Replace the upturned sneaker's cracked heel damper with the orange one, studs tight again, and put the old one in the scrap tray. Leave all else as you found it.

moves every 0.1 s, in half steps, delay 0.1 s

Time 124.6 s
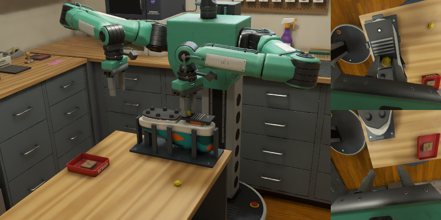C521 R448616597500600500458500409058e398554675 L512628568500600500434500424032e602585547

L500496503501380501500
L501498501500380500500e497492500
L501500501500382500500
L501498501499380501500
L501498501500380503500
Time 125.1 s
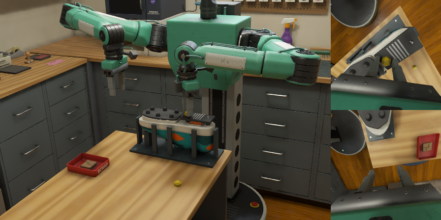C521 R448616597500600500458500409058e398554676 L512628568500600500537500407032e602582547

L501498501500380503500e499490501
L501498501501382501500
L500496503501382501500
L500498503501380501500
L501498501500380500500e497490500
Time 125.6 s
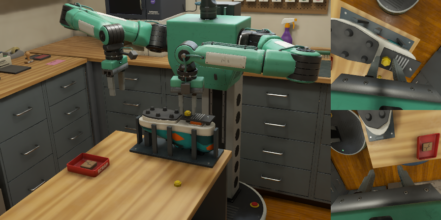C521 R448616597500600500458500409058e398554676 L512628568500600500599500489032e602581547

L503498503500380500500
L503498503499388501500
L501500501501426501500
L501498501501468501500
hold
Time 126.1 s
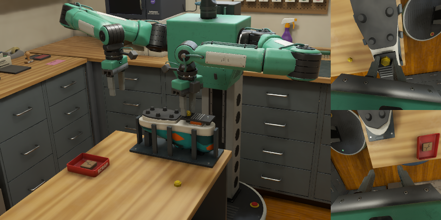C521 R448616597500600500458500409058e398553675 L512628568500600500572500570032e603579547

hold
L500498503499502499468
hold
L501500501500500500500
hold
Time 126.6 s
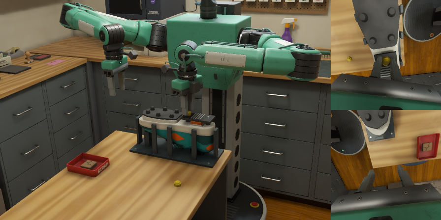C521 R448616597500600500458500409058e398553675 L512628568500600500571500570021e602579547

L501500501500506500500
L501500501500544500500e497500500
L501500501500588500500
L501500501500614500500
L501500501499618501500
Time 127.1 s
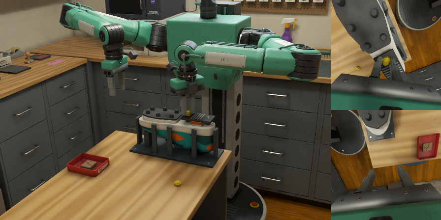C521 R448616597500600500458500409058e398553675 L512628568501600500594499535021e602579547

L501500501499618501500e500506500
L501500501500618500500
L500500503500620500500
L500500503500618500500
L500500503500618500500e501508499
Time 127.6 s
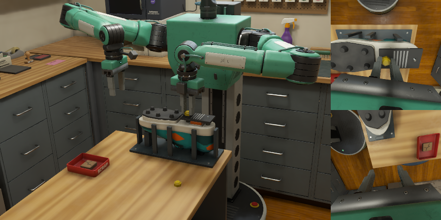C521 R448616597500600500458500409058e398553675 L512628568501600500574499433021e602581547

L500500503500620500500
L500500503500622500500
L502500504500618500500
L502500504500618500500e503506500
L502500504500620500500
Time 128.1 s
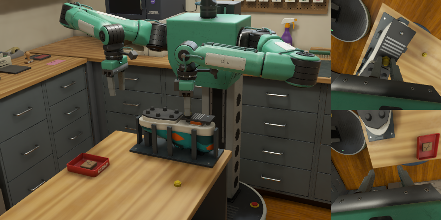C521 R448616597500600500458500409058e398553675 L512628568500600499475499403021e602583547

L502500504501620499500
L502500504501620499500
L502500504501620499500e494504500
L502500504499620499500
L502500504499618499500
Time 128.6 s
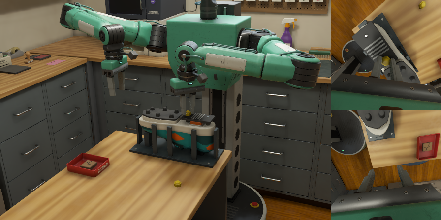C521 R448616597500600500458500409058e398554676 L512628568500600500402500478021e602585547

L503500503500618497500e499508499
L503500503500620497500
L503502503500620497500
L501500501499620499500e496506499
L501502501500614497500
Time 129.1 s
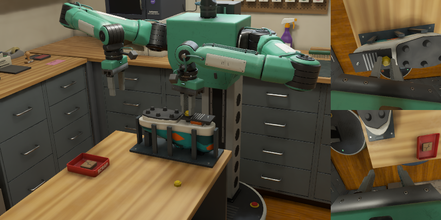C521 R448616597500600500458500409058e397553675 L512628568499600500435500576021e602586547

L501502501499576499500
hold
hold
L501500501500500500500
hold
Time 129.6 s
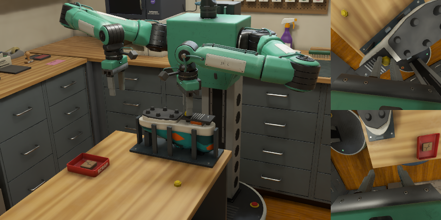C521 R448616597500600500458500409058e398553675 L512628568500600500475500597021e602587547

hold
L503500503500500500511
hold
hold
hold
